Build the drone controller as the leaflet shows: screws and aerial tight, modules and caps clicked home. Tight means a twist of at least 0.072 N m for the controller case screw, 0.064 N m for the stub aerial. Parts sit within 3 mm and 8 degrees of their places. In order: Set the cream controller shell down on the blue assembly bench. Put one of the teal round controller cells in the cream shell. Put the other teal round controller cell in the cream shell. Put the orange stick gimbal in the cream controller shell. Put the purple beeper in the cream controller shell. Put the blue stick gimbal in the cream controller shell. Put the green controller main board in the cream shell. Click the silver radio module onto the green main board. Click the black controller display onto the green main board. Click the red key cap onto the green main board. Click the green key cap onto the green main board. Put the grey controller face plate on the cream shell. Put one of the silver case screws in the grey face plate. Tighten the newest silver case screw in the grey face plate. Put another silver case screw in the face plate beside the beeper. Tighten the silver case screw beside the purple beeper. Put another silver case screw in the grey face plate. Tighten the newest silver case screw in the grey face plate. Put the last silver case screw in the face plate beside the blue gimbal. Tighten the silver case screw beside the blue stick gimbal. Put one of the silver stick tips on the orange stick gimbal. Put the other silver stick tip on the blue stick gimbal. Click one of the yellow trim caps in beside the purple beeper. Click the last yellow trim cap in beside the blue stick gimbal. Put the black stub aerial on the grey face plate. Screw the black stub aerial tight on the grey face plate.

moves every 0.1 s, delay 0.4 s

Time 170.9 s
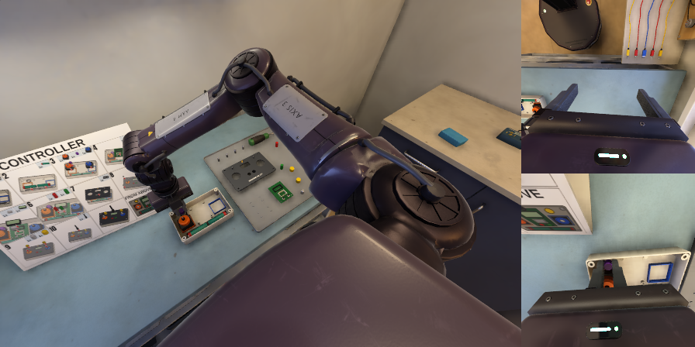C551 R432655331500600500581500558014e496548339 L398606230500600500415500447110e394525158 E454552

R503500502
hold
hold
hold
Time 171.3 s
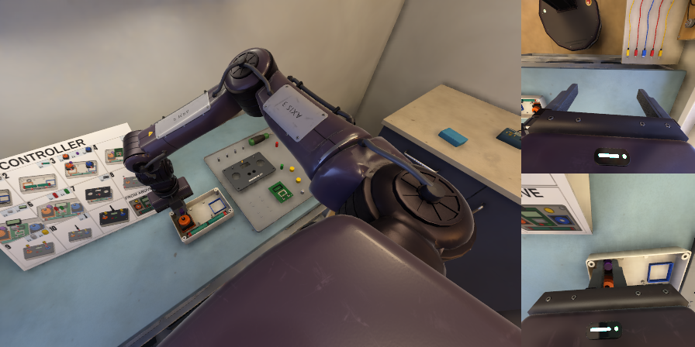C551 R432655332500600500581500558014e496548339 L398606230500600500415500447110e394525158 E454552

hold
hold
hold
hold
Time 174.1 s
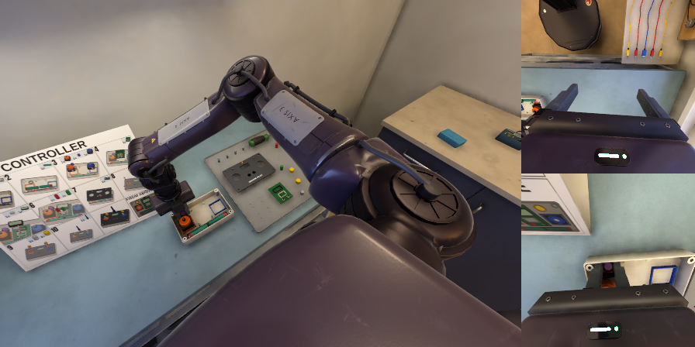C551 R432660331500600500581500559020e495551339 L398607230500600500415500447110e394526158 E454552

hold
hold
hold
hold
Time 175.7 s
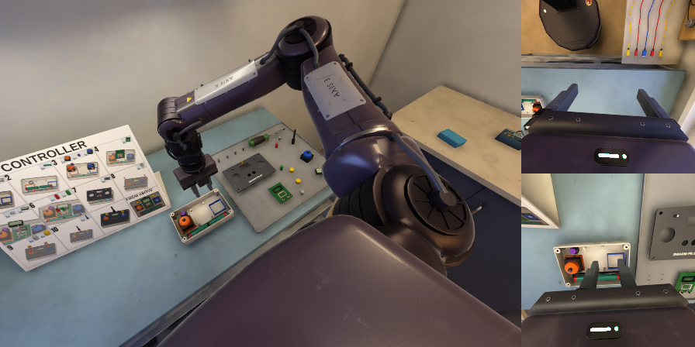C551 R454642345499600500579501561041e521539347 L398607230500600500415500447110e394526158 E454552

R555500531e543508491
R554500531500498500500e540514489
R554499531501497500500
R555499531501497499500
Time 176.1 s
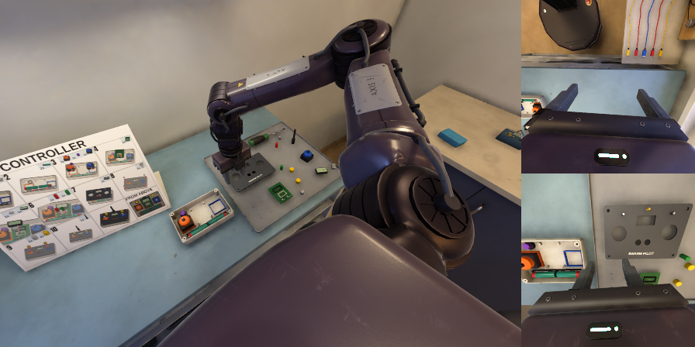C551 R475642357499600500577501564051e545540348 L398607230500600500415500447110e394525158 E454552

R555500530500498499500
R554500530500498500500
R554499531500497500500
R554499530501497500500
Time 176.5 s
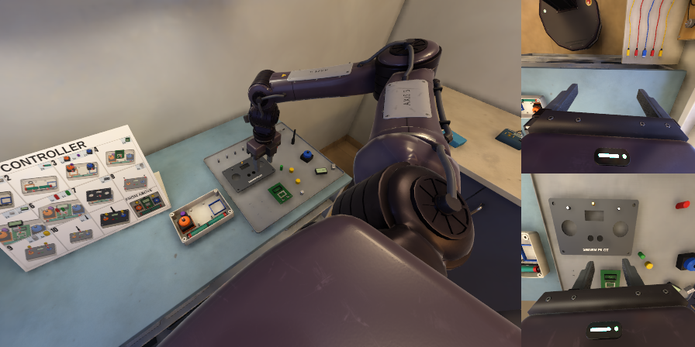C552 R502642373499600500574501567051e565546342 L398607230500600500415500447110e393526158 E454552

R549500527501498499500
R541502522500498499500
R524506514
R510509506
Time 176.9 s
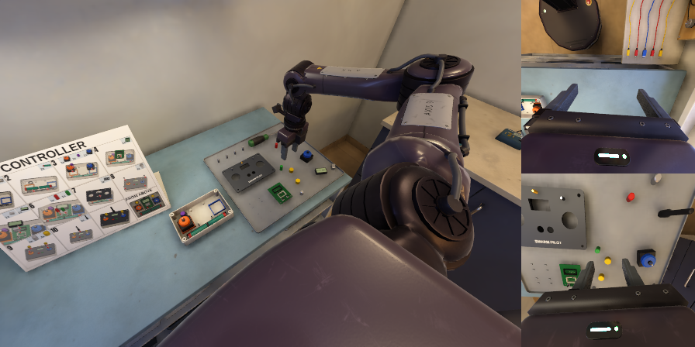C551 R527642387499600499571501570051e575549336 L397607231500600500415500447110e393526158 E454552

R503506501
R501501499501500500500
hold
R499498498
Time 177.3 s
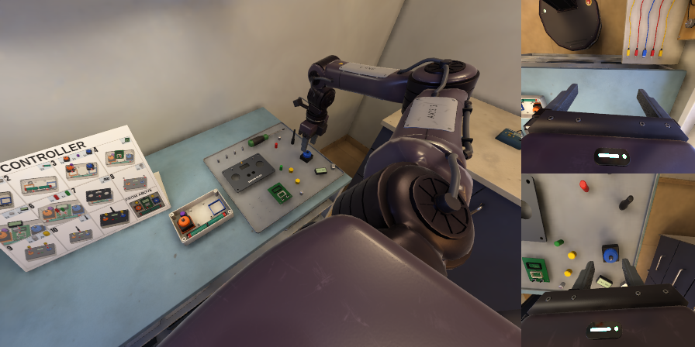C552 R544644397500600499570501572051e576550335 L397607231500600500415500447110e393526158 E454552

hold
hold
R500499499
hold
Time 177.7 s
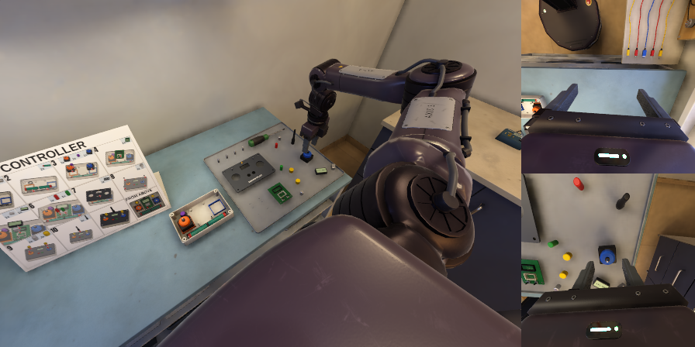C552 R545646398500600500569500572051e576551336 L397607230500600500415500447110e393526158 E454552

hold
R500507498
R500515498
R500521498
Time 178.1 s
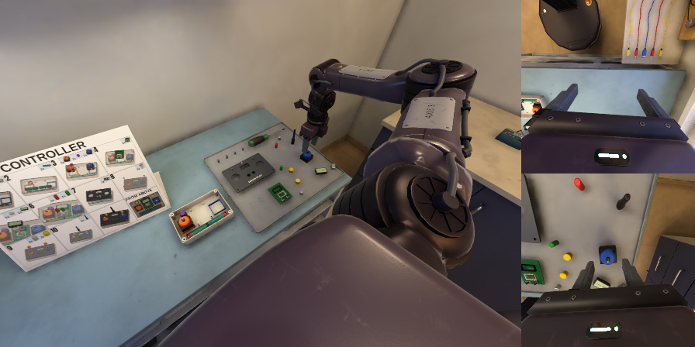C552 R545646398500600500569500572051e576551336 L397607231500600500415500447110e393526158 E454552

R500523498
R500519499
R500512499e494506504
R500505498e498505501
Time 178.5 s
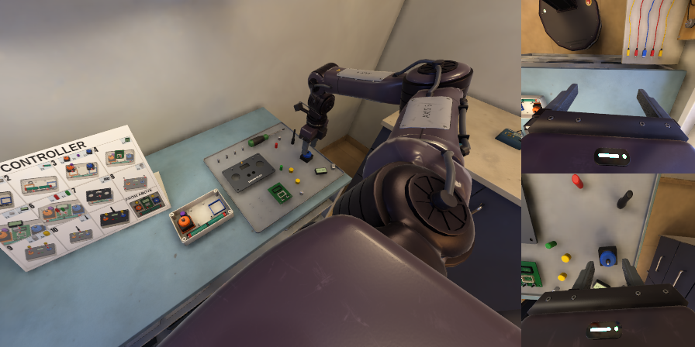C551 R545649398500600500569500572051e575551336 L397607231500600500415500447110e393526158 E454552

hold
hold
R500499499500499500460
R500499499500499500460
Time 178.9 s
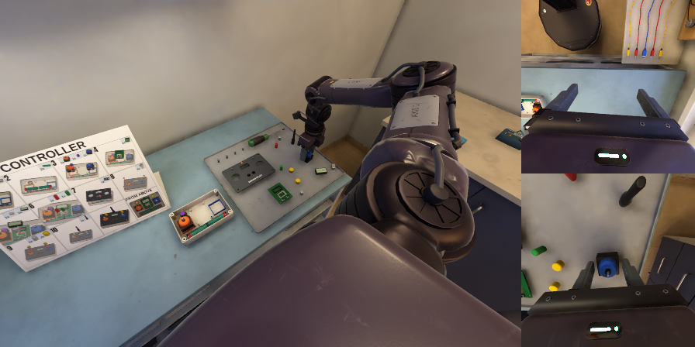C552 R545658398500600500569500572051e572552338 L397607230500600500415500447110e393526158 E454552

R500499499500500500460
hold
R500499498500500500460
R500499498500500500490
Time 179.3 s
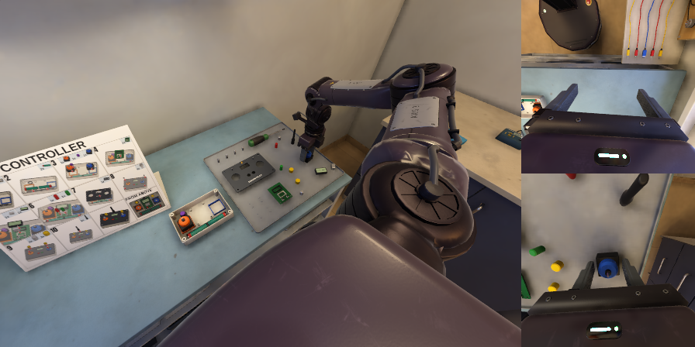C551 R545658398500600500569500572051e572553338 L397607231500600500415500447110e393526158 E454552

R500499498500500500490
R500499499500500500490
hold
hold
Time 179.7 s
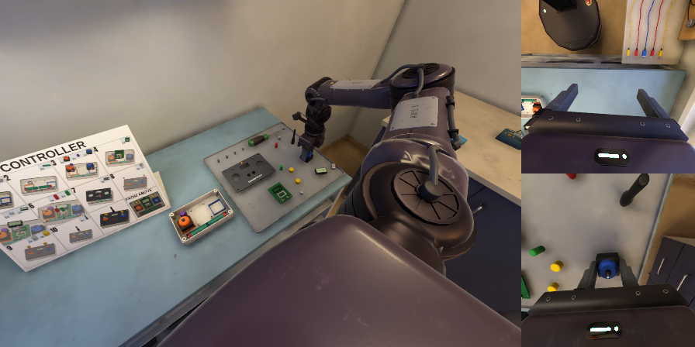C552 R545659398500600500569500572039e572553338 L397607231500600500415500447110e393526158 E454552

hold
hold
hold
hold
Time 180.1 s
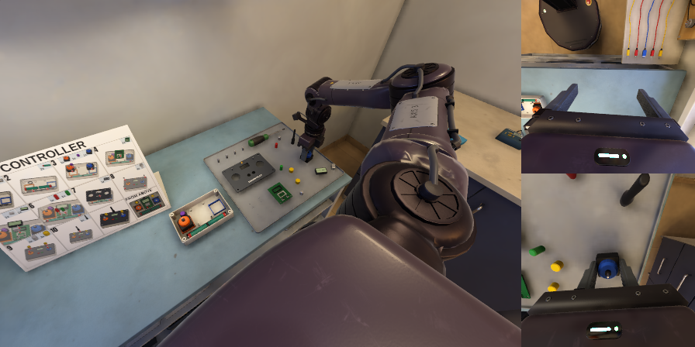C551 R545659398500600500569501572039e572553338 L397607231500600500415500447110e393526158 E454552

R499498498
hold
hold
hold
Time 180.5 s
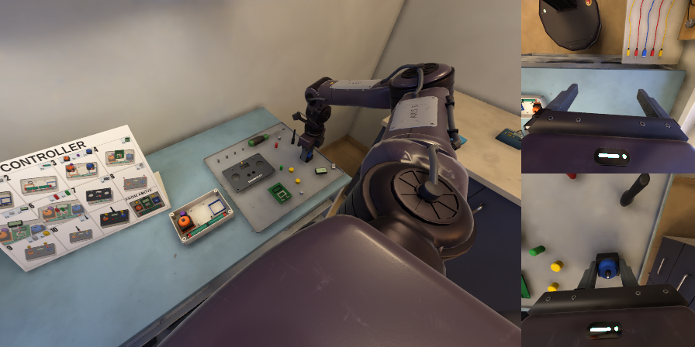C551 R545659398500600500569501572039e572553338 L397607231500600500415500447110e393526158 E454552

hold
hold
hold
hold
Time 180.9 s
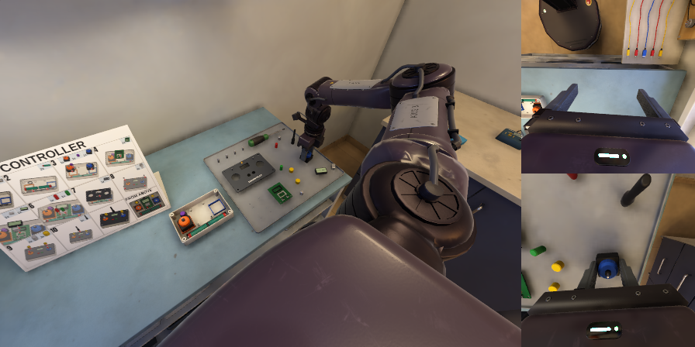C552 R545658398500600500569501572039e572553338 L397607230500600500415500447110e393526158 E454552

R500488498
R497477497501499500500
R485476488501493500500
R471480478500487499500
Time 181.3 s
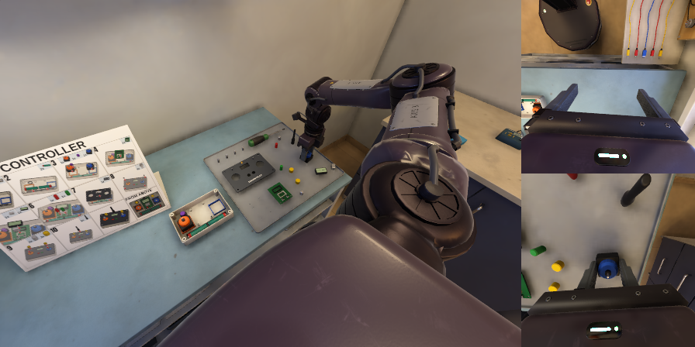C552 R545658398500600500569501572039e572553338 L397607230500600500415500447110e393526158 E454552

R457488470500481499500
R449496465499477500500
R447499463499476500500
R448499463500476500500
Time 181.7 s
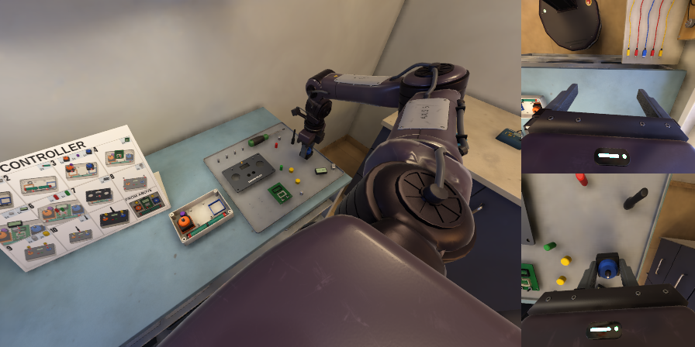C552 R542651395499600501565500576039e576552336 L397607230500600500415500447110e393526158 E454552

R448499463500476500500e476495512
R448499463499476501500e470494515
R448499464499476501500e467496516
R448499463500476500500e461497515
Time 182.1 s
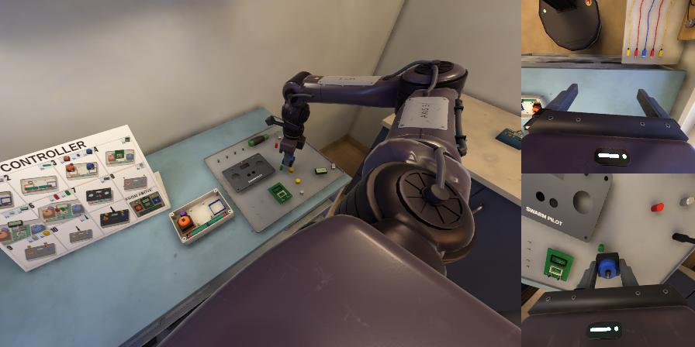C552 R521648381500600500537500593039e573551338 L397607231500600500415500447110e393526158 E454552

R448499463500476500500e454497514
R448499464500476500500e452497512
R448499463500475500500e449497509
R449500464500476501500e448497505
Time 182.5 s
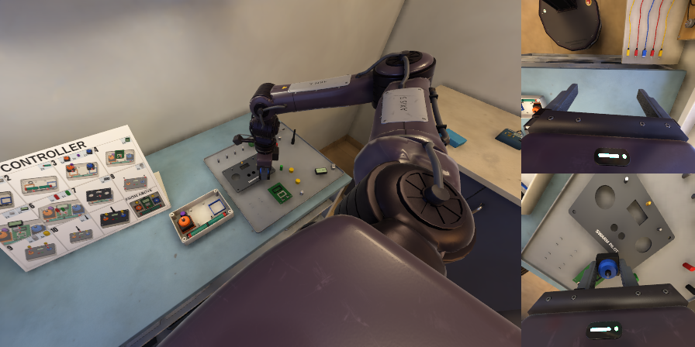C551 R497649366500600500501500600039e561550344 L398608231500600500415500447110e393526158 E454552

R455504469499480501500
R465509475499484500500
R481513486500490500500
R495513496
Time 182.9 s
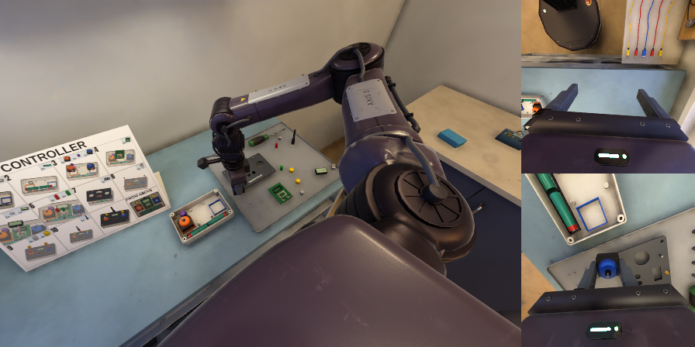C551 R474649349501600500463500593039e541548349 L398607230500600500415500447110e394526158 E454552

R502508500
hold
hold
hold
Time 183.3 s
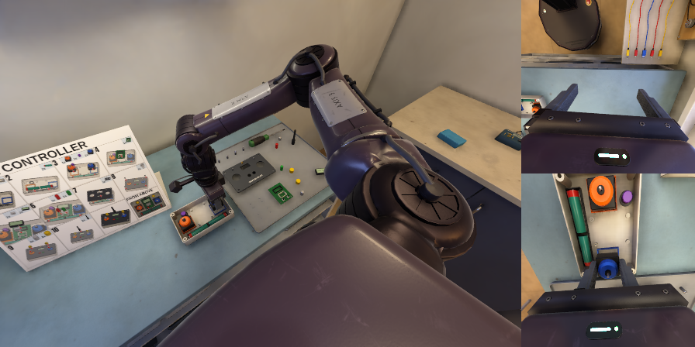C551 R459653339501600500441501581039e524550349 L398608230500600500415500447110e394526158 E454552

hold
hold
hold
R502500500
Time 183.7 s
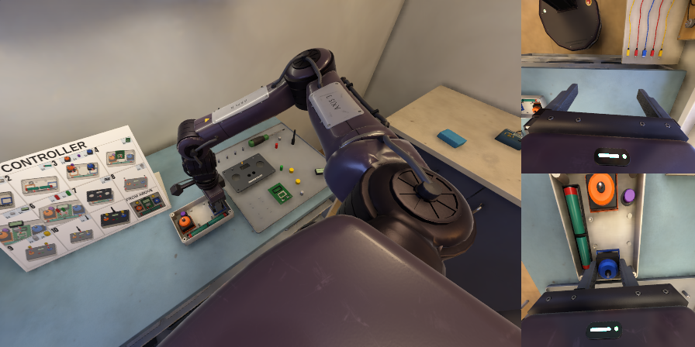C551 R458655339500600500441500581039e523551349 L398608230500600500415500447110e394526158 E454552

hold
hold
hold
hold
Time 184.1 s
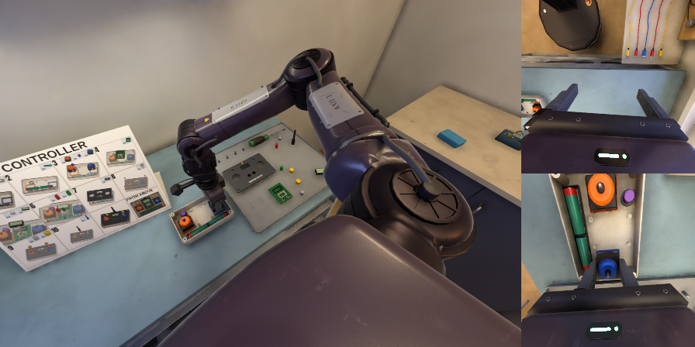C551 R459655339500600500441500581039e523551349 L398608230500600500415500447110e394526158 E454552

hold
hold
hold
hold
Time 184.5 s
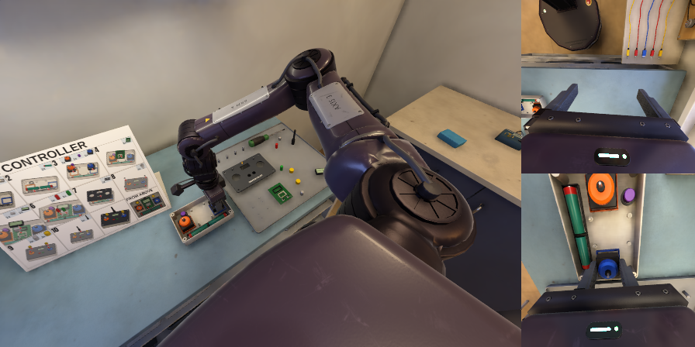C551 R459655339500600500441500581039e523551349 L398608230500600500415500447110e394526158 E454552

hold
hold
R501503500
R502507501
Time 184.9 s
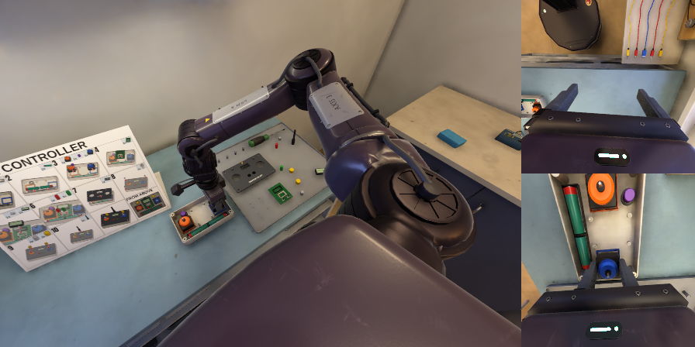C551 R459655339500600500441500581039e523551349 L398608230500600500415500447110e394526158 E454552

R502508501
R501507500
hold
hold
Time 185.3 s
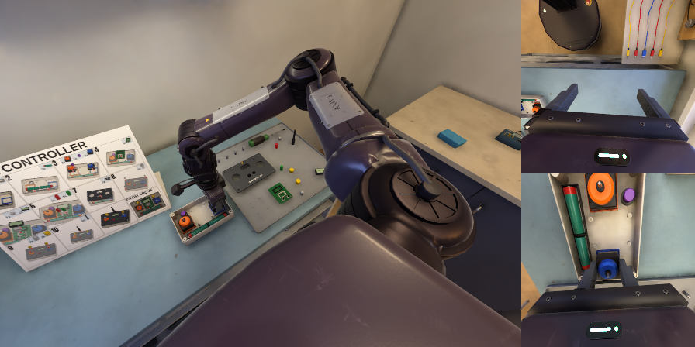C551 R459656339500600500441500581039e523551349 L398608230500600500415500447110e394526158 E454552

hold
hold
hold
R501500500500500500510
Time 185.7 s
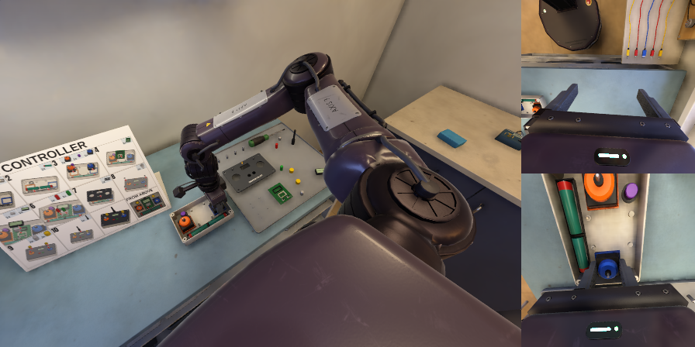C551 R459659339500600500441500581039e523553349 L398608230500600500415500447110e394526158 E454552

R501500500500500500507
hold
hold
hold
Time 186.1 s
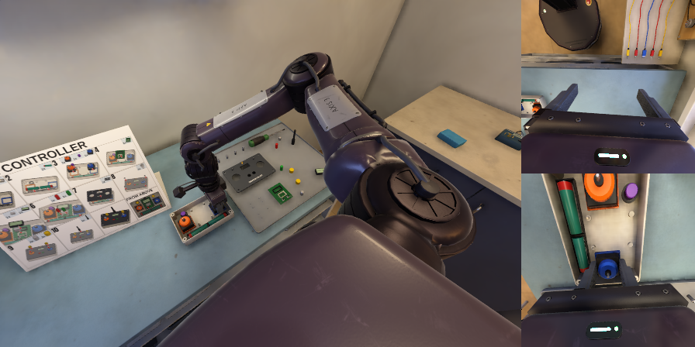C551 R459659339500600500441500581039e523553349 L398608230500600500415500447110e394526158 E454552

hold
R501499499
hold
hold
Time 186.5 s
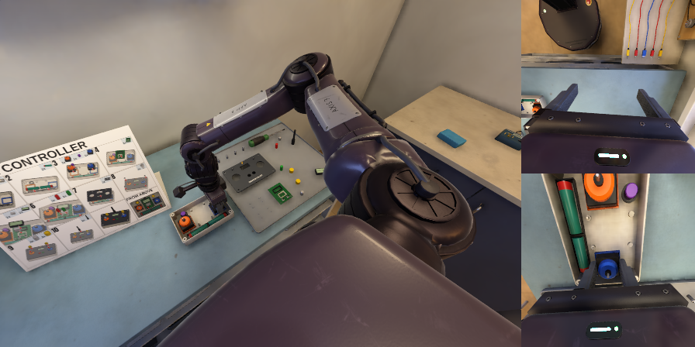C551 R459659339500600500441500581046e523553349 L398608230500600500415500447110e394526158 E454552

hold
hold
hold
hold
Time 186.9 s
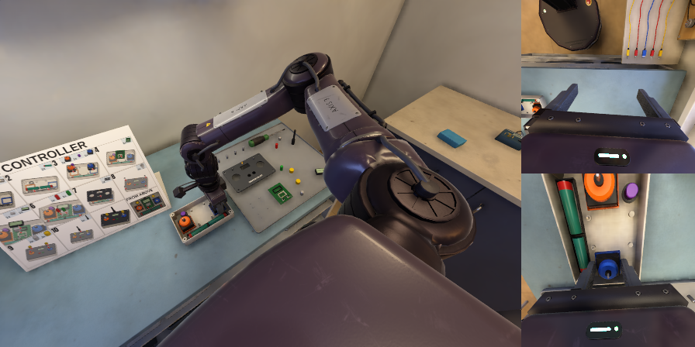C551 R459659339501600500441500581046e523553349 L398608230500600500415500447110e394526158 E454552

hold
hold
R501489500
R503478500500502501500
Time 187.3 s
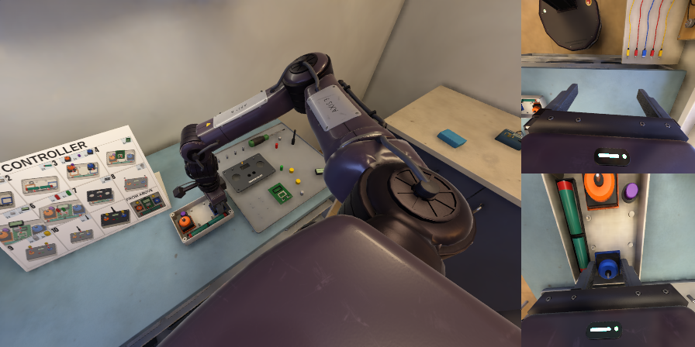C551 R459659339501600500441500581046e523553349 L398608230500600500415500447110e394526158 E454552

R516471502500512501500
R533471506500525500494
R548482510500536500500
R558494512500544500500
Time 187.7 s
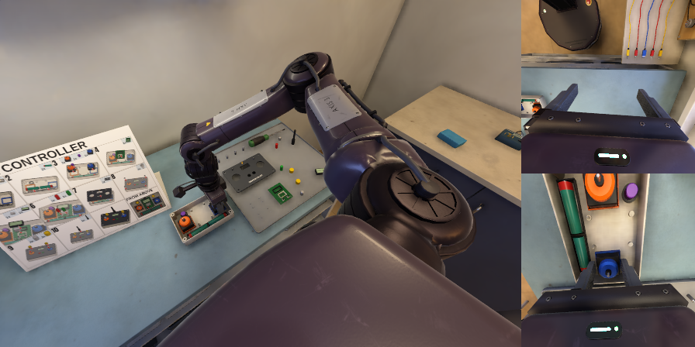C551 R459657339501600500441500581046e523552349 L398608230500600500415500447110e394526158 E454552

R561500513500547500500
R561501513500547500500
R560500512499547500500
R559501511500546499500
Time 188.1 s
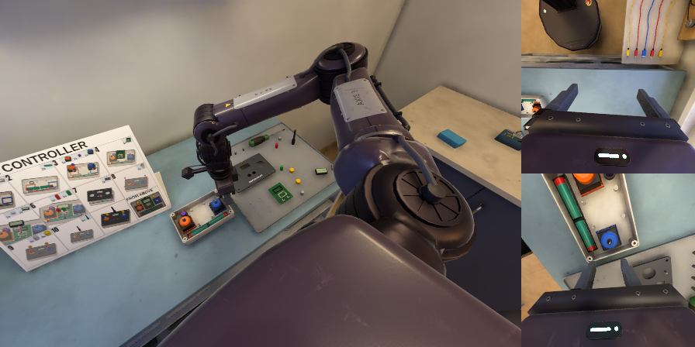C551 R472646342500600500473500596041e540549349 L398608230500600500415500447110e394526158 E454552

R552506509500540499500
R541511508500532500500
R524514505500519500500
R509514501500507500500
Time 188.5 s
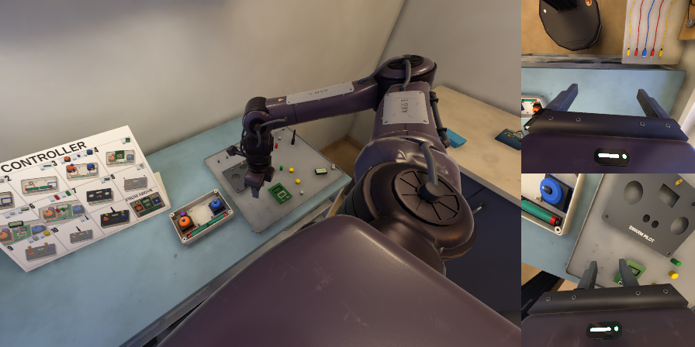C552 R498647348499600500544501590040e568552341 L398608230500600500415500447110e393526158 E454552

R502508499
R500502499
hold
hold
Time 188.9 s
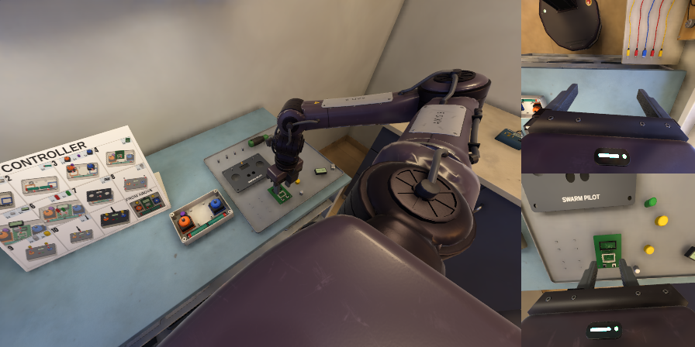C551 R516651352499600500581501559040e581553332 L397608231500600500415500447110e393526159 E454552

hold
hold
hold
R499499499
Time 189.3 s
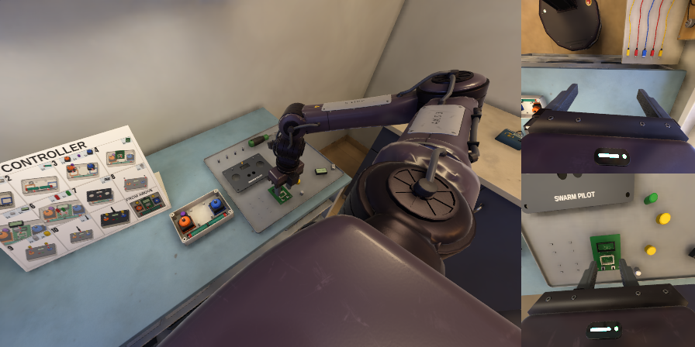C551 R517653352499600500581501558040e581553332 L397608231500600500415500447110e393526158 E454552

hold
hold
hold
hold
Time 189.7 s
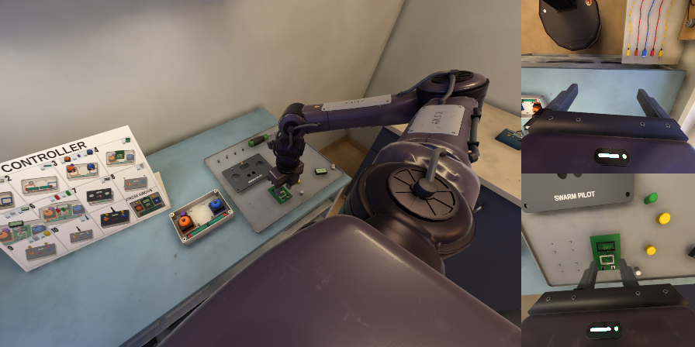C551 R517653352499600500581501558040e581553332 L397608231500600500415500447110e393526158 E454552

hold
hold
R501500499
R501506499
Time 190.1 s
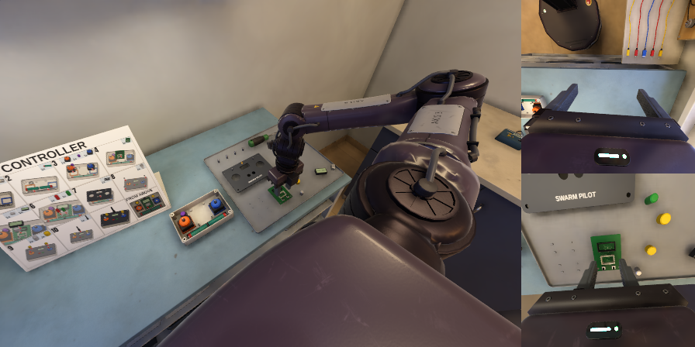C551 R516653352499600500581501558040e581553332 L397608231500600500415500447110e393526158 E454552

R501512498500499499500
R500513498
R500511499
R501506499
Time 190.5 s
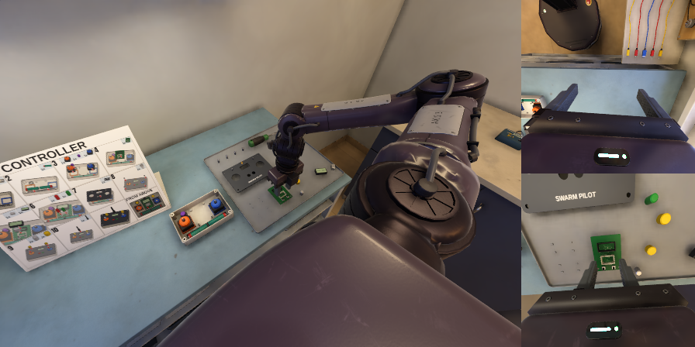C551 R516653352499600500581501558040e581553332 L397608231500600500415500447110e393526158 E454552

hold
hold
R500499499501500500460
hold
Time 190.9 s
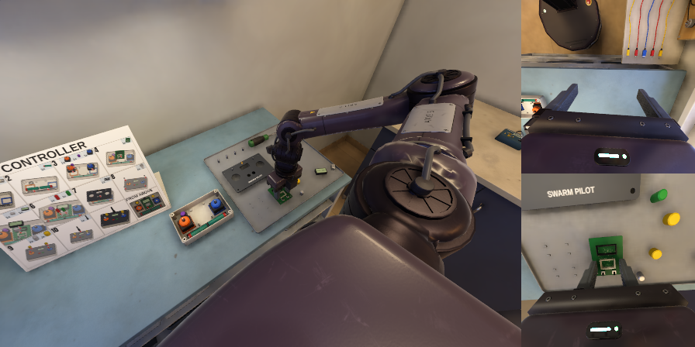C551 R517659351500600500581500559040e579554334 L397608231500600500415500447110e393526158 E454552

hold
hold
hold
hold
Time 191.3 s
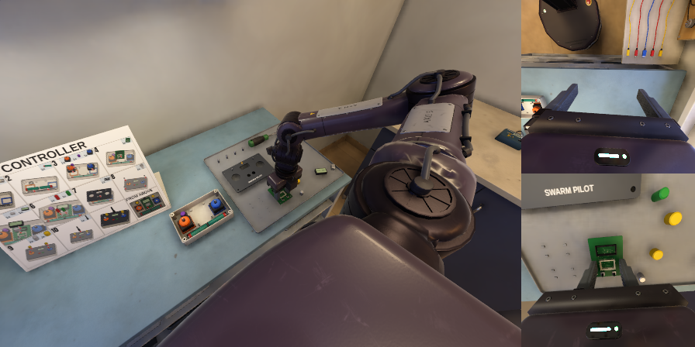C551 R516659351500600500581500559040e579554334 L397608231500600500415500447110e393526158 E454552

hold
hold
hold
hold
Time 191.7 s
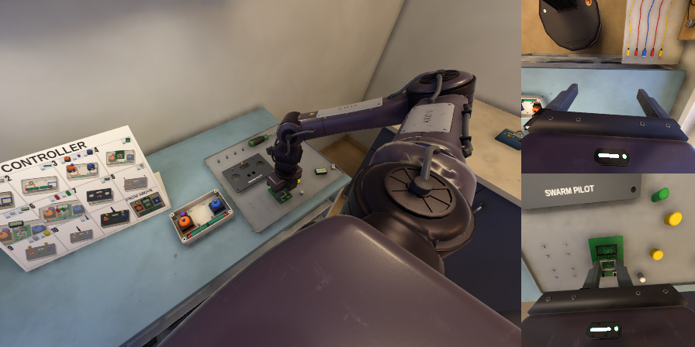C551 R516659351500600500581499559027e579554334 L397608231500600500415500447110e393526158 E454552

hold
hold
R501489499
R500478499
